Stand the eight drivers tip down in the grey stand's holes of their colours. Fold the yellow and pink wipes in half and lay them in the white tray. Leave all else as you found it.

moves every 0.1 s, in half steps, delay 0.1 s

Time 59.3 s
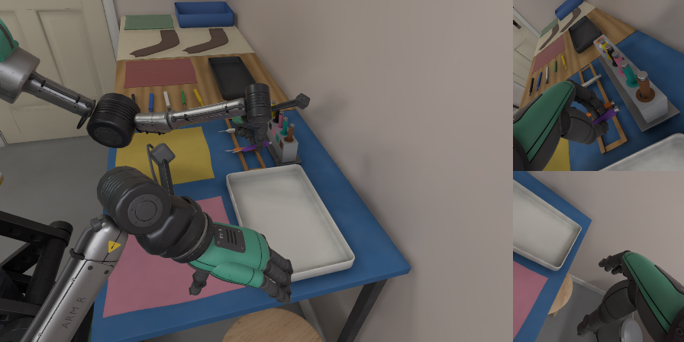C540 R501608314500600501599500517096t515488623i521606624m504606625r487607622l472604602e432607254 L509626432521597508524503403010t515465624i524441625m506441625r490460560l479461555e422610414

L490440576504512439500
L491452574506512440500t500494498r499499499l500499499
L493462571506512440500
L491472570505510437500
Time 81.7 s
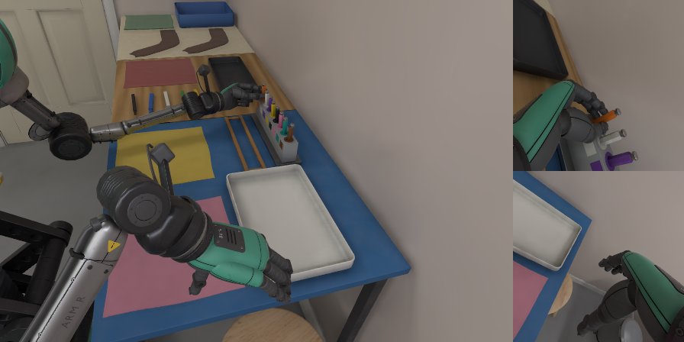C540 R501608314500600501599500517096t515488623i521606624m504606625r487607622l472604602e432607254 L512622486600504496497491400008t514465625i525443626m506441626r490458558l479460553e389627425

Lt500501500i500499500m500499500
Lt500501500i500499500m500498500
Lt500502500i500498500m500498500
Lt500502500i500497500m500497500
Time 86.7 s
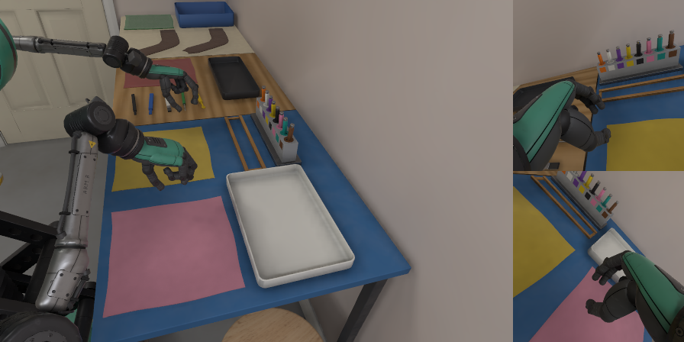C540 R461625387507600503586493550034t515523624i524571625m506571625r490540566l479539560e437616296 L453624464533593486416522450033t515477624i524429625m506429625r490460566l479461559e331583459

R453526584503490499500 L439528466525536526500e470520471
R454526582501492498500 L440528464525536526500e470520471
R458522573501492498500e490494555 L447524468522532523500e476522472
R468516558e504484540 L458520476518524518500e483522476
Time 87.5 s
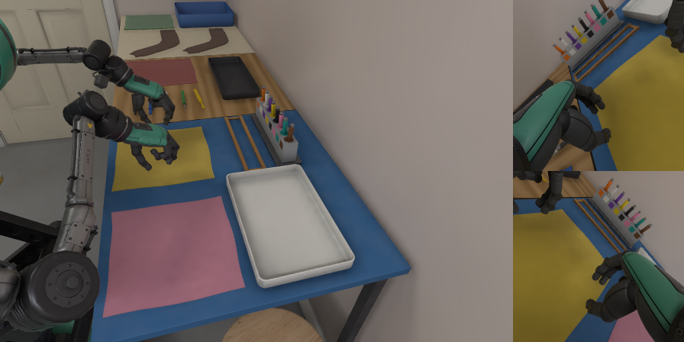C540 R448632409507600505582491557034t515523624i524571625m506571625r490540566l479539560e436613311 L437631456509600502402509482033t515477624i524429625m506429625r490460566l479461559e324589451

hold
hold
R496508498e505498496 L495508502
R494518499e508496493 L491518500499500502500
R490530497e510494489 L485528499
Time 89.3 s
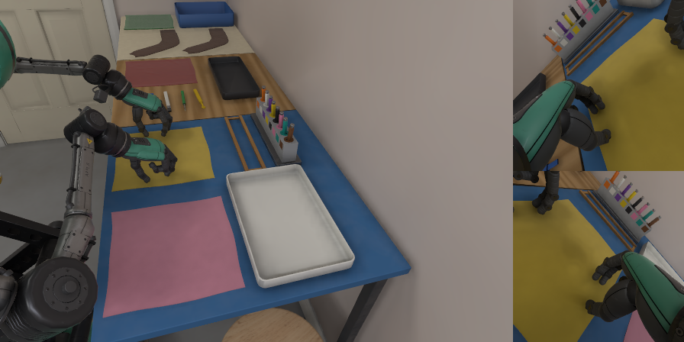C540 R447641409507600505582491556038t516519625i524571625m506571625r490540566l479539560e437613309 L435641456508600501402508483038t515482625i524429625m506429625r490460566l479461559e323590449

R532504508t499503500 L529504508
R533506506t499506499 L528504507t501493499
R532506508t498508499 L529504510500500500500t501490499
R532508508498500504500t498509499e514486503 L529506508497500505500t500488498
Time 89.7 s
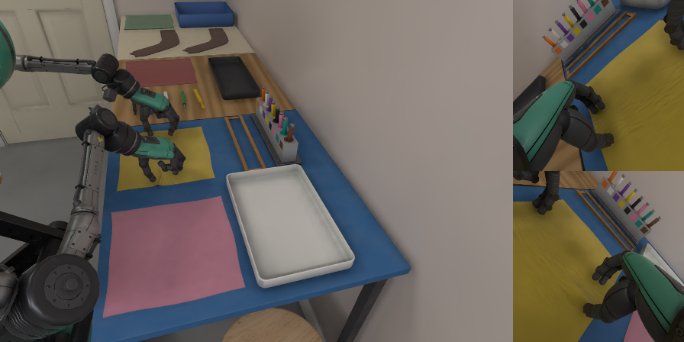C540 R452641410507600505582491556041t516516625i524571625m506571625r490540566l479539560e437612310 L440641458507600501402507483040t516484625i524429625m506429625r490460566l479461559e328591454

R530510507498500508500t498511499e519480503 L529508508497500510500t500489498
R525510504499500506500t498511498 Lt500492498
R513508500499500502500t498512498 L509504505
R507506499t497513498 Lt500495499
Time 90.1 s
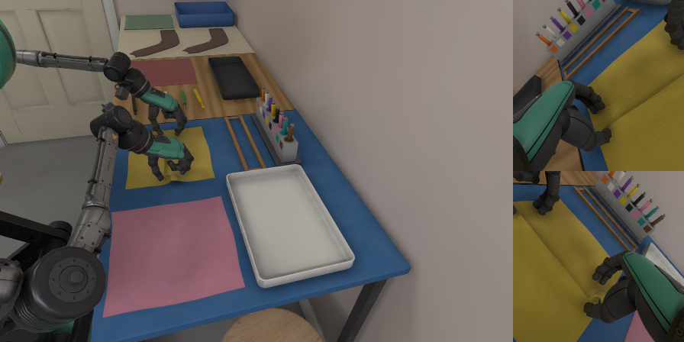C540 R456641411502600504583496556038t516519625i524571625m506571625r490540566l479539560e440609310 L443642458502600500402502483032t516476624i524429625m506429625r490460566l479461559e334589458

Rt497512498
Lt499498500
Rt499507499 Lt499499501m500499501
Lt499500501i500499500
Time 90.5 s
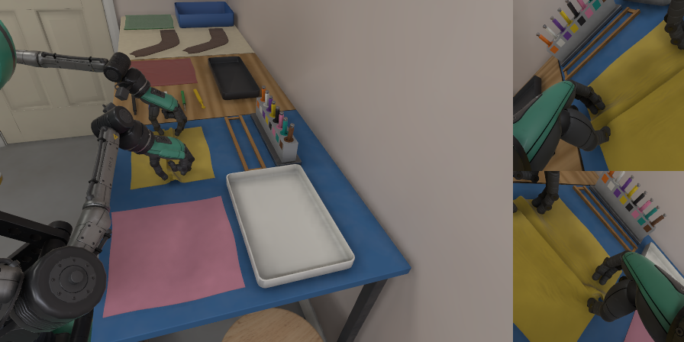C540 R456642411502600504583496556030t514526624i524571625m506571625r490540566l479539560e440609311 L443642458503600500402503483030t516475624i524429625m506429625r490460566l479461559e334589458

Rt499503500 L502502501
Lt498501500m500498500
Rt500499500i500495500m500496500 Lt499496500i500505500m500505500
Rt501498500
Ri500495500m500496500
Rt501498501i500495500m500496500 Lt499495500i500505500m500506500
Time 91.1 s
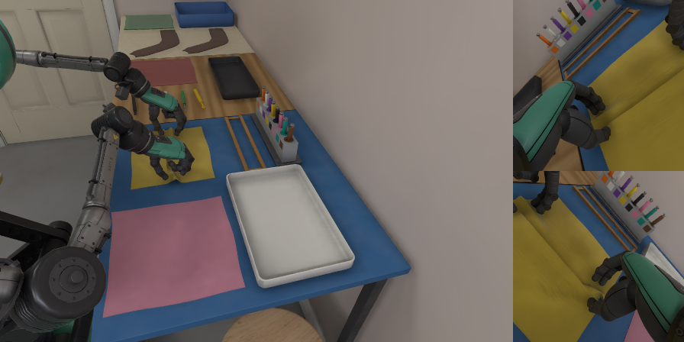C540 R456641411503600504583496556027t515526624i524567625m506568625r490540566l479539560e440609310 L443642458502600500402502483026t516474625i524433625m506433626r490460566l479461559e334589458

Rt500498501i500495500m500496500 L502504501500500500500t499499500i500505500m500506500
Ri500495500m500496500 Li500505500m500506500
Ri500495500m500496500 Li500505500m500506499
Ri500495500m500496500 Li500505500m500506499
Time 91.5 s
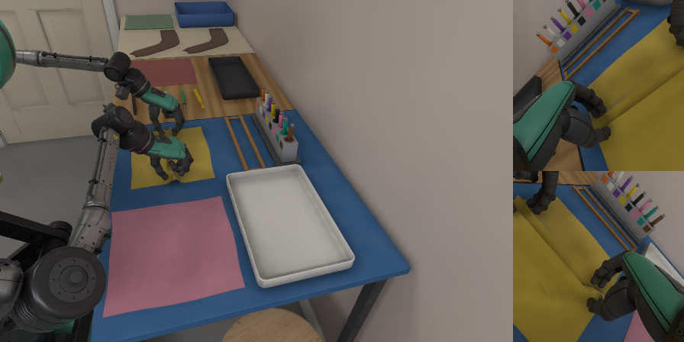C540 R456641411503600504583495556022t515525624i524561625m506563625r490540566l479539560e440609310 L443641458502600500402502482021t515474625i524438625m506439626r490460566l479461559e334589458

Ri500495500m500495500 Li500505500m500506500
Ri500495500m500495500 Li500506500
Ri500495500m500495500 Li500506500m500505500
Ri500494500m500495500 Li500506500m500505500
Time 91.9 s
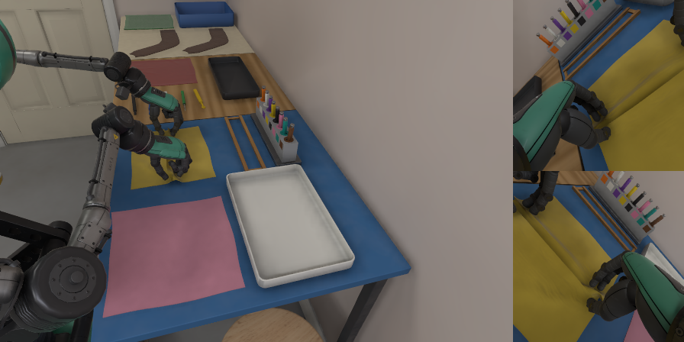C540 R456641411503600504583495556017t515525624i524555626m506558625r490540566l479539560e440609310 L443641458502600500402502482014t515475625i524445626m506446626r490460566l479461559e334589458

Ri500494500m500495500 Li500506500m500505500
Ri500494499m500495500 Li499506499m500505500
Rm500495500 Lt500492499i499503499m500502499
Ri500497499m500495500 Lt500486497i498504498m500504497r500500498l500500499
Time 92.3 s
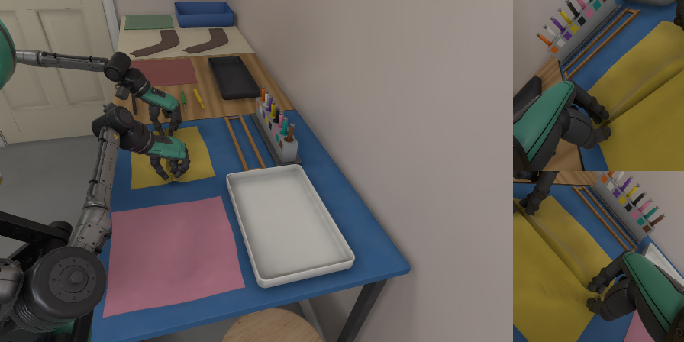C540 R456641411503600504583495556010t515525624i524548625m506552625r490540566l479539560e440609310 L444641458502600500402502482008t515475625i524452625m506451626r490460566l479461559e334589458

Rt500503500m500499500 Lt501481495i498505498m499506496r500500497l501500497
Rt501509499i499497499m500498498r500500499l500500499
R500506500t501514497i498495498m500495497r500500497l501500497 Lr500500497
Rt501516496i498494497m500494496 Lr500500497l500500498
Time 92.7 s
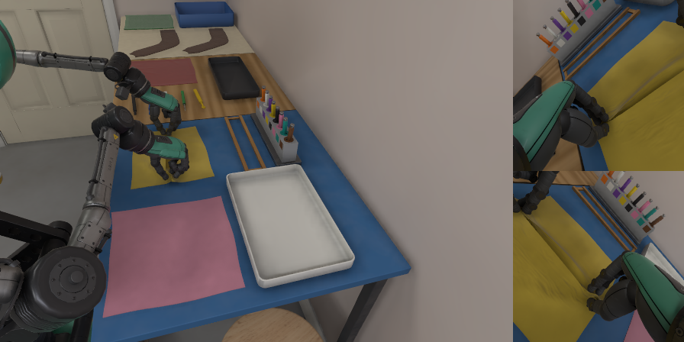C540 R456641411503600504583495556006t515527624i524546624m506549625r490540566l478539559e440609310 L443641458502600500402502483000t516468624i522454624m506452624r490460563l479461556e334589458

Ri498495498m499495498r500500497l501501497 Ll500500498
Rr500500497l501501497 Lr500500497l500499498
Rt501513497r500500497 L501502503t500487497m500505498l500499498
R504500500t502514497m500496498r500500497l500500498e507492499 L501500503r500499497l500499498
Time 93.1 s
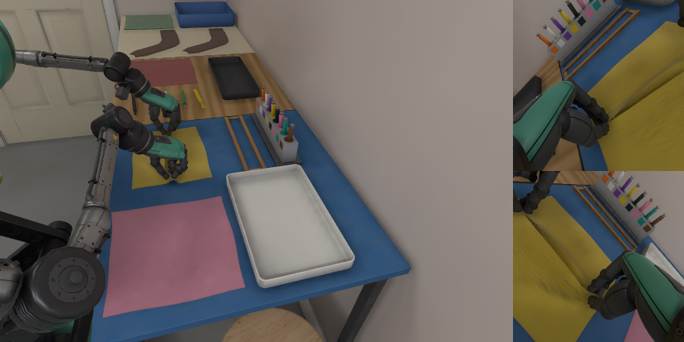C540 R456641411503600504583495556001t515530624i523545624m505547624r490540562l479540555e440609310 L443641458503600500402502483000t516467624i523454624m506452624r490460560l479460554e334589458

R503494499r500500497l500500498e514484498 L501494503m500506498l500499498
R503484499m500495498l500500498e518480500 L502484501t500487496i499505498m499506497r500499498l500499498
R500472500t501514496r500501497l500501498e516480504 L500472500m499506497r500499499
R500460500e518476505 L500460500i499505498r500499499
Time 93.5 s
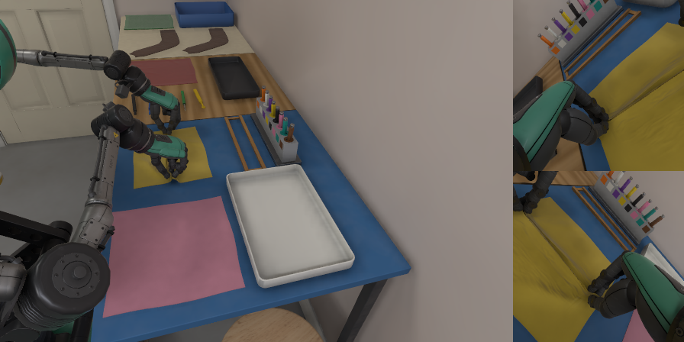C540 R456639411503600504583495556001t515530624i523545624m506547624r490540559l479540553e443606311 L444639459502600500402502482000t516462623i523454624m506456624r490459557l478459552e334589458

R500452500l500501499e524466506 L500454500r500499499
R500452500r500501499l500501499e529458506 L501452498r499499499
R500464500e522464505 L500464500t500491497r499499499
Rr499501499 L500482500r500499499
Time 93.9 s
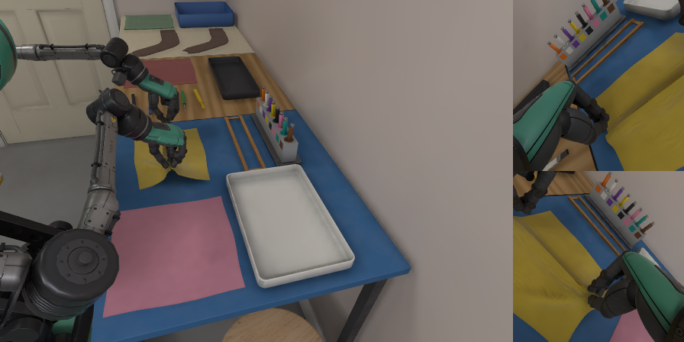C540 R456630411503600504583495556000t515530624i523545624m506547625r490541557l478541551e448599312 L443630459503600500402502482000t516462623i523454624m506456624r490458556l478458551e334588459

R500496500r499501499 Li499502499m499500499
Rr499502499 Lr500499500
Lt500496499i499499500m500498500r500499499l500499499
Rr500501500 Lt500500501i500498501m500497501r500499500l500499500
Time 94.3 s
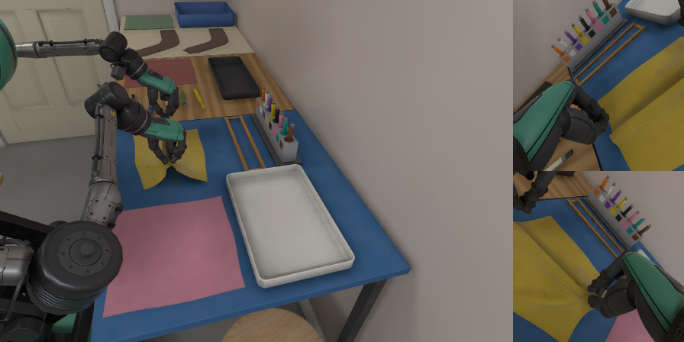C540 R456629411503600504583495556000t515530624i523545624m506547625r490543556l478542551e448598312 L443629459502600500402502483000t515462623i523454624m506455623r490457556l478458551e334588459

Lt500504501i502491503m501493502r500500501l501501501
L498504499t499513501i503482502m501487501r500503503l501502504
L495508497t500521501i502471502m500477501r500502508l501502505
L493512496t500520500i500478499m500475500r500502509l501502507
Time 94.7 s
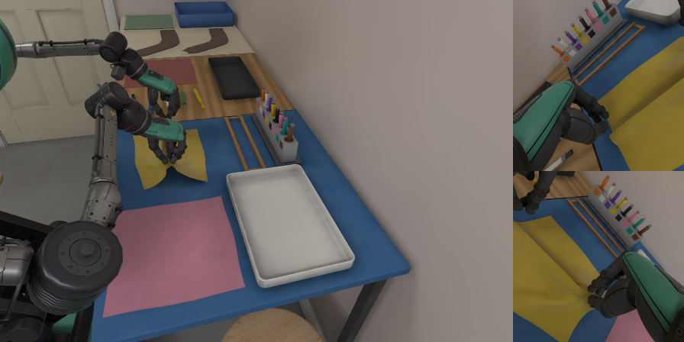C540 R456629411503600504583495556000t515530624i523545624m506547625r490543556l478542551e448598312 L443629459502600500402502483011t515470624i525442627m507445625r490459558l479459553e333588458

L495512497i498485498m500480500l500501505
L494512499t500505500i498493498m500489500r500501503l500501504
L494512499r500500501
L493512496i500498500
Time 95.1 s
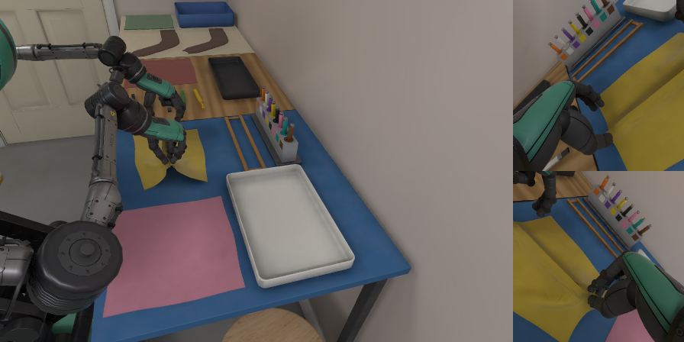C540 R456629411503600504583495556000t515530624i523545624m506547625r490543556l478542551e448598312 L442632458502600500402502482049t515486624i524422625m507421625r490460566l479461559e332589457

L495518497502500501500
L495528497
L496534498
L497536501
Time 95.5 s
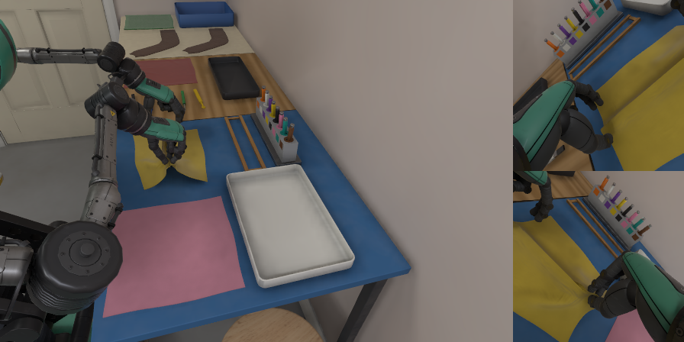C540 R456629411503600504583495556000t515530624i523545624m506547625r490543556l478542551e448598312 L441637458502600501402502483050t515486625i524421625m507421625r490460566l479461560e331590456

L500528500
L500520500
L500510500
hold
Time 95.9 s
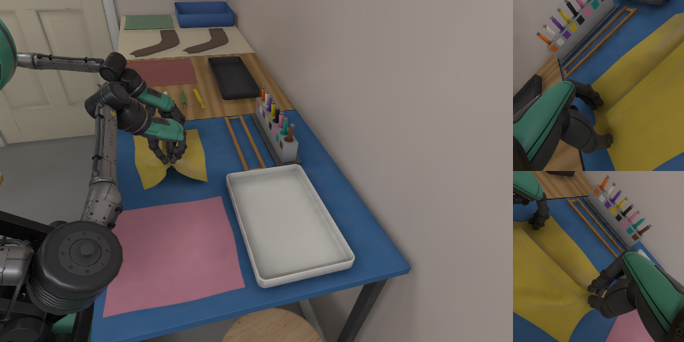C540 R456629411503600504583495556000t515530624i523545624m506547625r490543556l478542551e448598312 L441642458502600501402502483051t515486625i524421625m507421625r490460566l479461560e331590456

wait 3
L500504500
hold
L500502500
Lt501499500
hold
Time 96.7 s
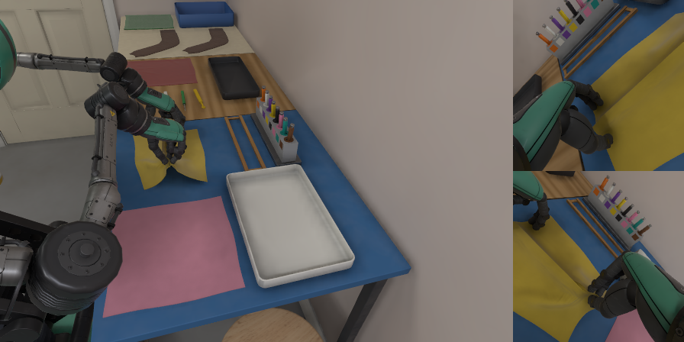C540 R456629411503600504583495556000t515530624i523545624m506547625r490543556l478542551e448598312 L441642458502600501402502483051t515486624i524421625m506421625r490460566l479461560e331590456

hold
Lt500495500i500505500m500505500
hold
Li500505500m500505500
Lt500495500i500505500m500505500
Li500505500m500505500
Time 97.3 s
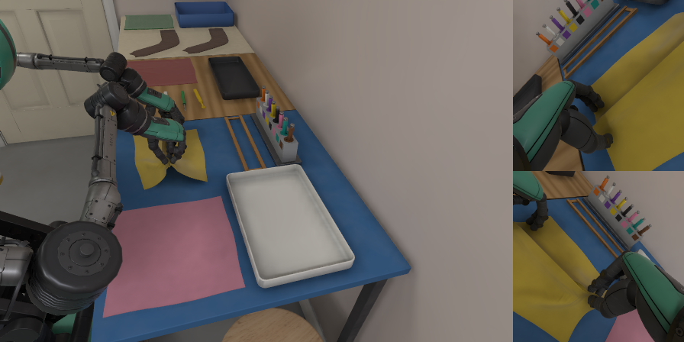C540 R456629411503600504583495556000t515530624i523545624m506547625r490543556l478542551e448598312 L441642458502600501402502483044t515485625i524427625m506426625r490460566l479461560e331590456

Lt500499500i500505500m500505500
Li500505500m500505500
Li500505500m500505500
Li500505500m500505500
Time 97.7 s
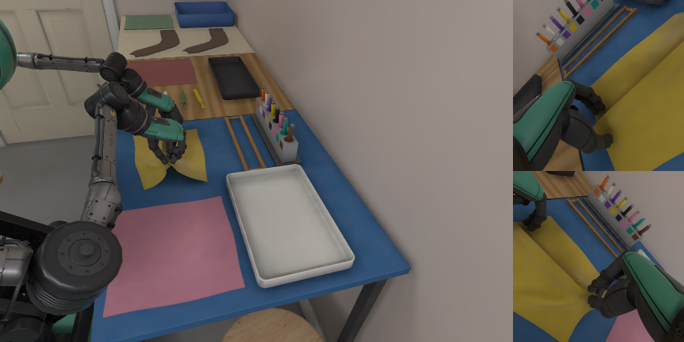C540 R456629411503600504583495556000t515530624i523545624m506547625r490543556l478542551e448598312 L441642458502600501402502482038t514486625i524433625m506433625r490460566l479461560e331590456

Li500505500m500505500
Li500505500m500505500
Li500505500m500505500
Li500505500m500506500
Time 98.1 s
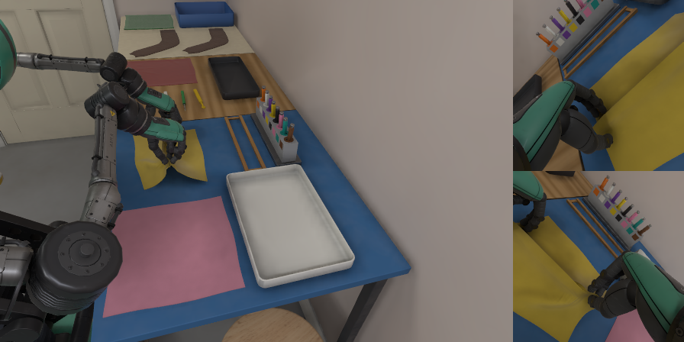C540 R456629411503600504583495556000t515530624i523545624m506547625r490543556l478542551e448598312 L441642458502600501402502483032t514486625i524439625m506438626r490460566l479461560e331590456

Li500505500m500506500
Li500505500m500506500
Li500505500m500506500
Li500506500m500507499
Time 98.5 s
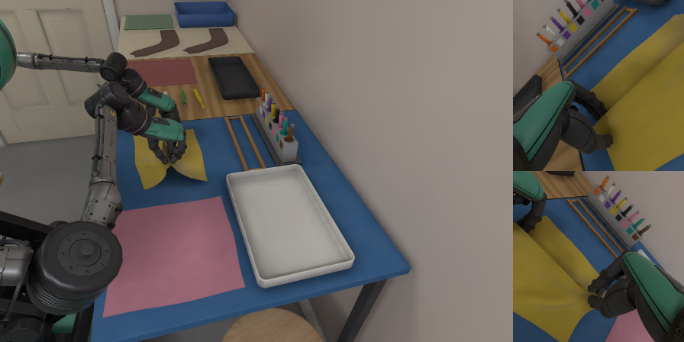C540 R456629411503600504583495556000t515530624i523545624m506547625r490543556l478542551e448598312 L441641458502600501402502483027t515486625i524445626m507443626r490460566l479461560e331590456

Li500506500m500507499
Li500506499m500501499
Lt501491499i499502499m499503499
Lt501486499i499503499m499504498r500500498l500500498
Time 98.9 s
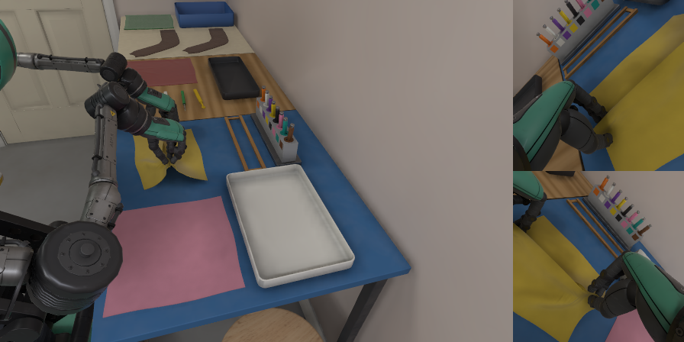C540 R456629411503600504583495556000t515530624i523545624m506547625r490543556l478542551e448598312 L441642458502600501402502483020t515485625i524452625m507448625r490460566l479461560e331590456

Lt501481497i498504498m499507497r500500497l501500497
Lt501483497i499505498m500507497
Lt501486497i499505498m500506498r500500497l501499497
Li499505498r500500497
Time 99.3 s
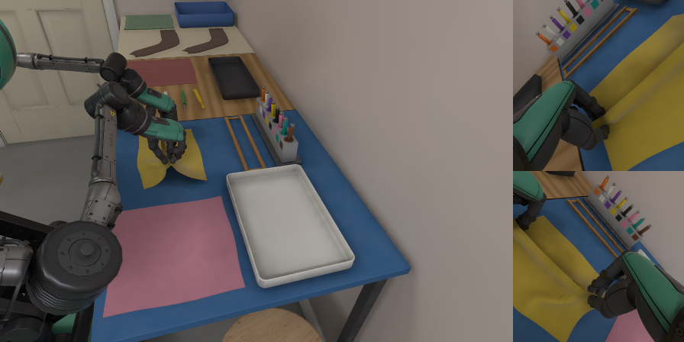C540 R456629411503600504583495556000t515530624i523545624m506547625r490543556l478542551e448598312 L441642458502600501402502483002t516471623i523454624m506454623r490460563l479461557e331590456

Lt500491498m499504499l500500498
Lt500490498m499505499r500500497l500500498
Lt500489498l500500498
Lr500499497l500499498
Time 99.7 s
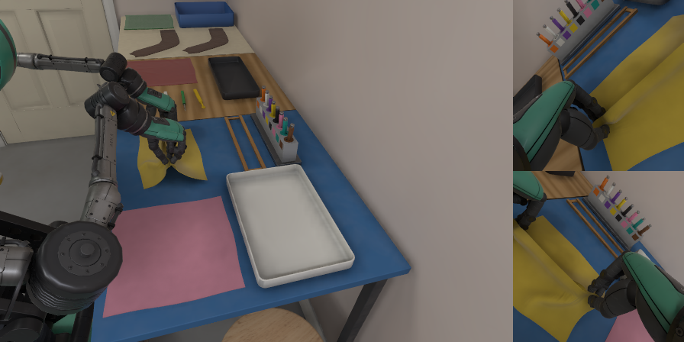C540 R456629411503600504583495556000t515530624i523545624m506547625r490543556l478542551e448598312 L441642458502600501402502483001t516471623i523454624m506455624r491460559l479460554e331590456

Ll500499498
Lt500488497r499499498l500499498
Lr499499498
Ll500499499
L497500501r500499499
L497494501r500498499
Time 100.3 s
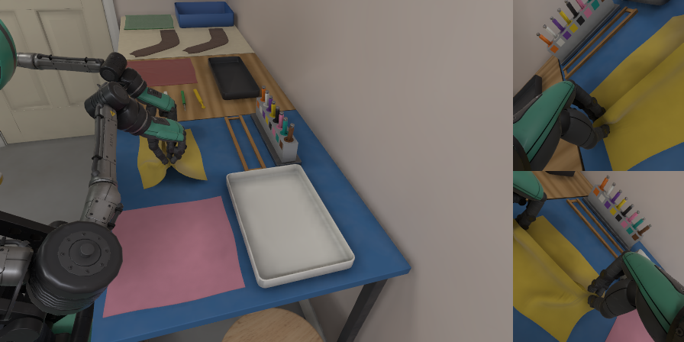C540 R456629411503600504583495556000t515530624i523545624m506547625r490543556l478542551e448598312 L441641458502600501402502483001t516471624i523454624m506455625r490458556l478459551e331590456

L498484499
L501472498
L500460500
L500454500e504490506
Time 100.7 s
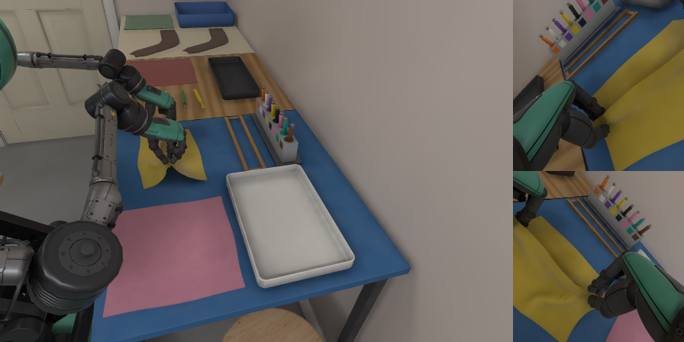C540 R456629411503600504583495556000t515530624i523545624m506547625r490543556l478542551e448598312 L441637458502600501402502482001t516470624i523454624m506455625r490457556l478458551e331590456

L500452500
L500462500
L500480500
L500494500
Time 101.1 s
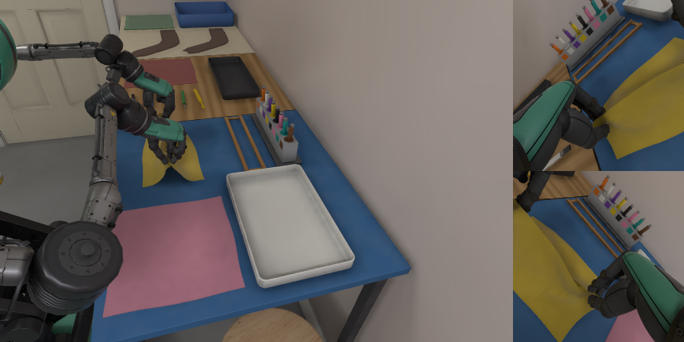C540 R456629411503600504583495556000t515530624i523545624m506547625r490543556l478542551e448598312 L441629458502600501402502482001t516470624i523454624m506455625r490457556l478458551e331589457

hold
hold
hold
R503490499 L505490498
R510480498 L511480497
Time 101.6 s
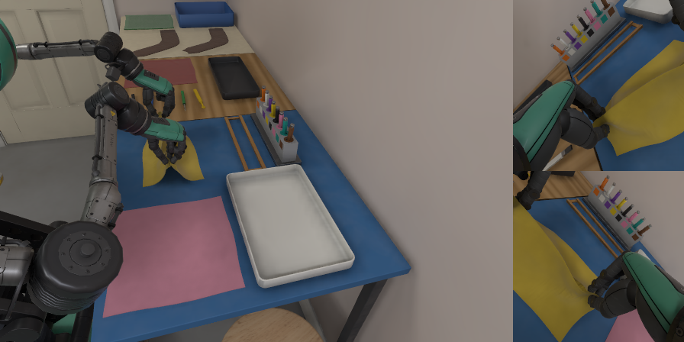C540 R457628411503600504583495556000t515530624i523545624m506547625r490543556l478542551e449598312 L441628458502600501402502482001t516470624i523454624m506455625r490457556l478458551e332589457

R517466497 L519466494
R525454495 L525454490
R536444487501500498500 L534444482
R542444474502502496500 L542442470499500497500
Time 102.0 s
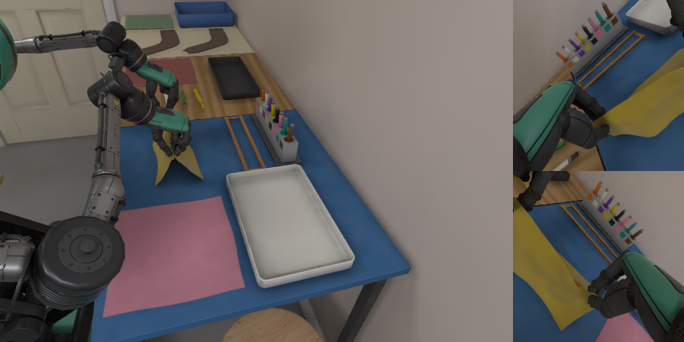C540 R462619410503600505583495556000t515530624i523545624m506547625r490543556l478542551e451594311 L446619455502600501402502482001t516470624i523454624m506455625r490457556l478458551e338586462

R549452458503502495500 L550450456499500493500
R553460444505504496500e519484445 L554460442500500491500e558448536
R558472431505504494500 L556472430501500489500e562432536
R561480421506504492500 L561480421500500487500
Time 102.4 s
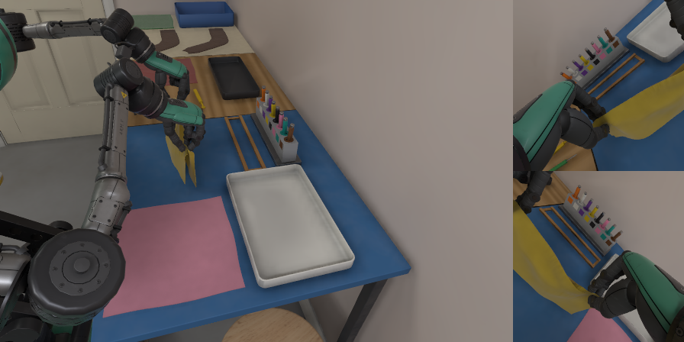C540 R473611399507599507584490554000t515530624i523545624m506547625r490543556l478542551e454591300 L458610444508600501402508482001t516470624i523454624m506455625r490457556l478458551e351575470

R562486415507504490500m500494497 L561486417500498487500
R560486414507506490500 L562484415500498487500
R560486414507506490500 L562484415500500487500
R562486415507506490500t501515496e488494410 L563484417498500486500
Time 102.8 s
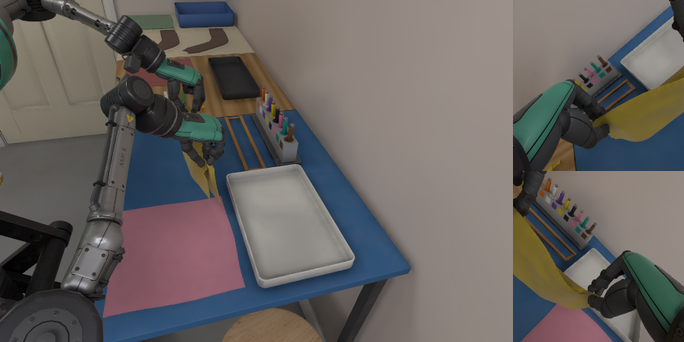C540 R486608381515598512584481550001t515530624i523545624m507547625r490543556l478542551e454592281 L471607426517599501403517482001t516470624i523454624m506455625r490457556l478458551e371552473

R562486415507504490500e484490413 L563486417498498486500e610418469
R561486417507504490500e479490417 L562486415498500486500e610438460
R564488423507506490500 L565486421498500486500e602456455
R568490434507506490500 L569486432498500486500
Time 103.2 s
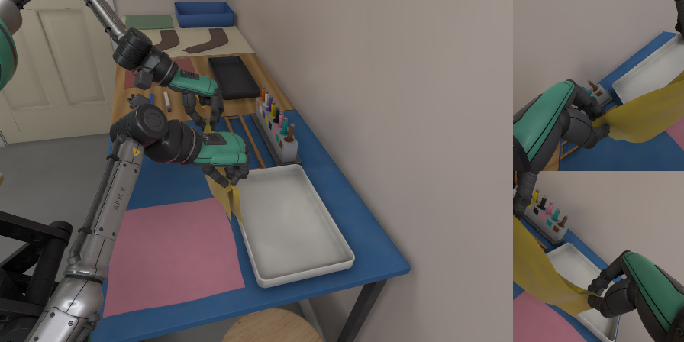C540 R499605364523596517584472546000t515531624i523545624m507547625r490543556l478542551e450590264 L485605409526597501405526482001t516470624i523454624m506455625r490457556l478458551e394538465

R573494450507506490500 L573492450499500484500
R578496466509506491500 L580496467499500484500
R586500486508506488500 L588500487499498484500
R591502497508506488500 L592502500500498487500
